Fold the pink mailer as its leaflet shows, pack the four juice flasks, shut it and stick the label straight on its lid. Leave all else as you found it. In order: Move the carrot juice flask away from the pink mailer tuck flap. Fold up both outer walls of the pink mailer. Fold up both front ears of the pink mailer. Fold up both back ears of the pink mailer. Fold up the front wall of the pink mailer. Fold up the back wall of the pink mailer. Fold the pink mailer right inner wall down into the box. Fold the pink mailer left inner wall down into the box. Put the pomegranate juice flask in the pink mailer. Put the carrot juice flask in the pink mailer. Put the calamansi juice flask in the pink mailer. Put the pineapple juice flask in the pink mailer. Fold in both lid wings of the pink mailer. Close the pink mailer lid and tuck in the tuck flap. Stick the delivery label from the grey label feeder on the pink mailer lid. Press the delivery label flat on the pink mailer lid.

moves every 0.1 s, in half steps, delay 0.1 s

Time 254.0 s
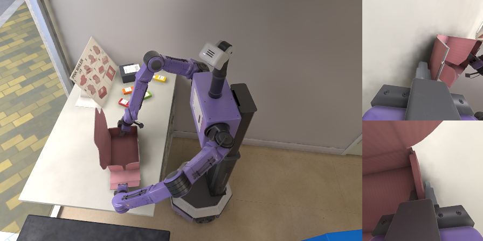C553 R423848485460592501487493599017e477727515 L441848397490572569489431571000e510753360

L495478507497500500500
L493468511496500498500
L491460515496500498500
L490454526493500498500
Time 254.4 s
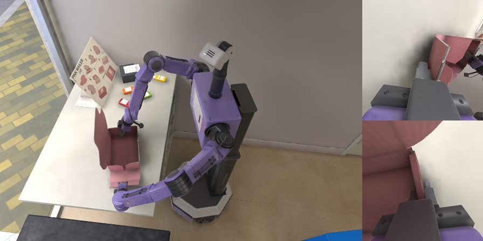C553 R423848485460592501487493599017e477727515 L441843398490573567488432572000e510748360

L488452536493500498500
L487454544490500498500
L486462553490500498500
L485474557490500498500
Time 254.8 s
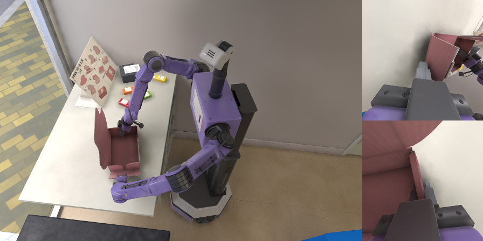C553 R423848485460592501487494599017e477727515 L440835403490576564488435575000e510742361

L484486560492500496521
L485496557493500498500
L487500550493502498535
L489504537
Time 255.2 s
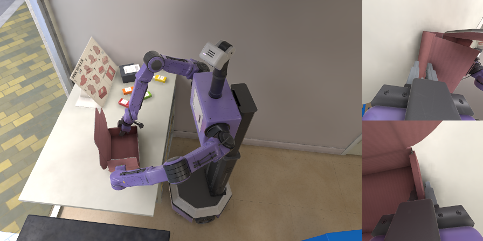C553 R423848485460592501487493599017e477727515 L439831413490579560487439578021e507735367

L490502526
hold
L493502511500500500500
hold
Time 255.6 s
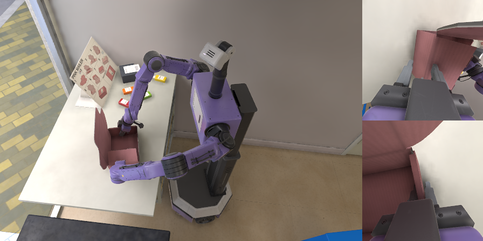C553 R423848485460592501487493599017e477727515 L438831418491581558487441580049e505734371

hold
hold
hold
L493500511
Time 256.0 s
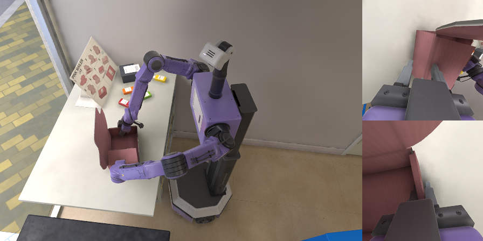C553 R423848485461592501487493599017e477727515 L438831418491581558487441580049e505734371

L492498522499500498500
L489496537493500498500
L489498546485500497503
L488506541475500495503
